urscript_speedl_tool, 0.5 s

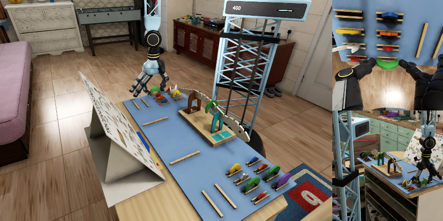R -64 520 985, 1 100 -1, -88 0 -47, 60, tips 0 -43 176, 30 125 157, 0 40 178, -30 125 157. Base. Camera 1348, 0 56 83, 100 1 0

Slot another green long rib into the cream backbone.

speedl(in_tool([0.000, 0.000, -0.001, 0.00, 0.00, 0.00]), a=5)
rq_move(187)
set_thumb([0.000, 0.016, -0.004])
set_index([0.000, -0.017, 0.014])
set_middle([0.000, -0.025, -0.006])
set_ring([0.000, -0.017, 0.013])
set_base([0.000, 0.000, 0.000])
